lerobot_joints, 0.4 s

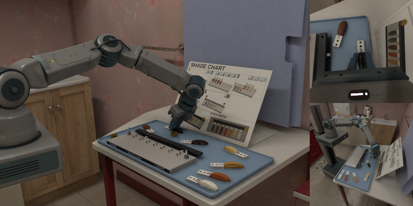R joints -17 77 -49 65 -99 -85 -141, 687 56 31, -8 55 -83, 99 16 1, 24. Torso joints 541. Base. Camera -50 -1037 510, 49 83 -27, 85 -52 -5
{"j1.pos": -17.2, "j2.pos": 77.2, "j3.pos": -48.5, "j4.pos": 65.1, "j5.pos": -98.8, "j6.pos": -85.3, "j7.pos": -140.8, "grip.pos": 22, "t1.pos": 541.5, "forward.pos": 0.0, "left.pos": 0.0, "turn_left.pos": 0.0}

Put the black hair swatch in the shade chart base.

{"j1.pos": -17.7, "j2.pos": 77.1, "j3.pos": -48.9, "j4.pos": 66.0, "j5.pos": -98.7, "j6.pos": -85.3, "j7.pos": -141.0, "grip.pos": 32, "t1.pos": 541.9, "forward.pos": 0.1, "left.pos": 0.0, "turn_left.pos": 0.0}
